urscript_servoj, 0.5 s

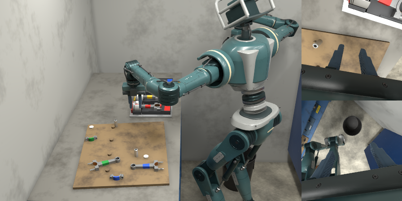R joints 110 92 -90 130 102 -105 40, 292 -370 183, 0 -1 -100, 0 -100 1, 80. L joints 85 95 -82 112 92 -93 -31, 334 469 113, -1 -1 -100, -74 -67 1, 35. Torso joints 389. Base. Camera -884 1530 1025, 63 -61 -48, -71 -71 -4
servoj([1.9112, 1.6040, -1.5674, 2.2745, 1.7848, -1.8401, 0.7013]) # right
rq_move(69) # right
servoj([1.4871, 1.6605, -1.4365, 1.9561, 1.6075, -1.6173, -0.5360]) # left
rq_move(173) # left
set_torso([0.389])
set_base([0.000, 0.000, 0.0000])

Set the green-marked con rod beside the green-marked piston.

servoj([1.9119, 1.6026, -1.5667, 2.2737, 1.7853, -1.8415, 0.7020]) # right
servoj([1.5516, 1.8563, -1.5039, 1.6608, 1.5794, -1.6208, -1.6216]) # left
